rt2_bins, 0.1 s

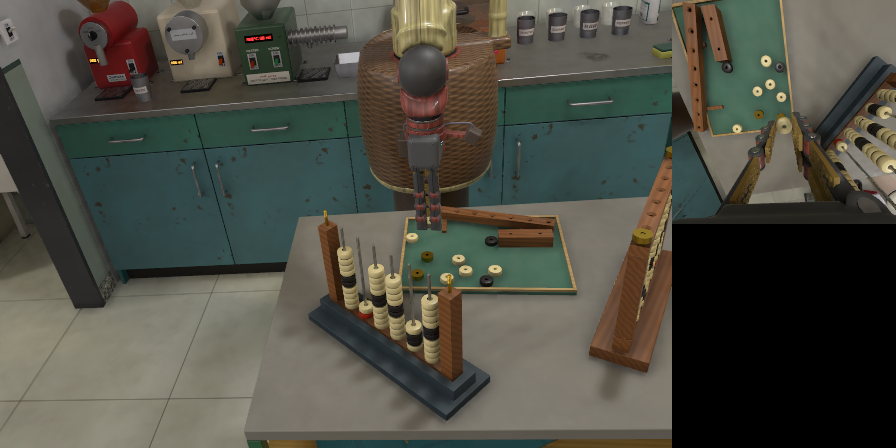R 608 -33 172, -1 0 -100, 98 -19 -1, 24. Base. Camera 1549 -79 781, -83 -12 -54, -6 99 -12

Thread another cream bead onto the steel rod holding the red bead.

0 138 117 138 128 128 114 219 128 128 128
